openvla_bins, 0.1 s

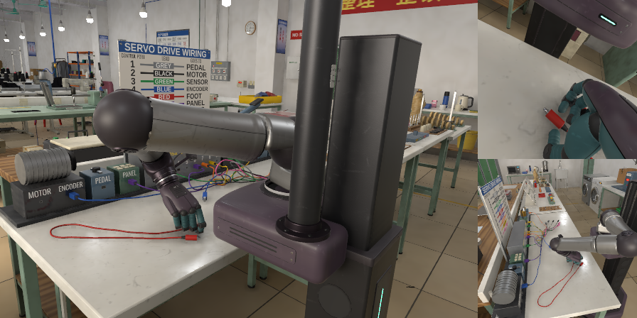R -123 190 878, 9 93 35, 66 21 -72, 16, tips 17 25 107, 17 69 108, 6 43 72, -10 40 62, -21 39 57. Base. Camera 403, 4 -97 -25

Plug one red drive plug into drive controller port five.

128 128 128 128 128 128 41 128 128 128 128 128 128 128 128 128 128 128 128 127 128 129 128 128 128
